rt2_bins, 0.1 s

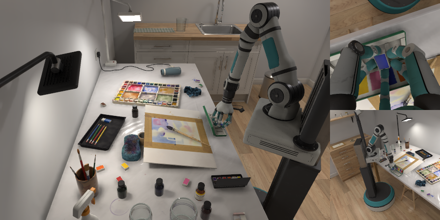R 338 -106 46, 3 20 -98, 59 79 18, 32, tips 0 -26 146, 18 -6 144, 12 16 143, -16 21 146, -24 -8 146. Base. Camera 96 1076 891, 39 -74 -55, -87 -48 3

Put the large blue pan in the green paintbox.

0 128 128 125 128 128 128 228 128 128 128 128 128 128 128 128 128 128 128 128 128 128 128 128 128 128
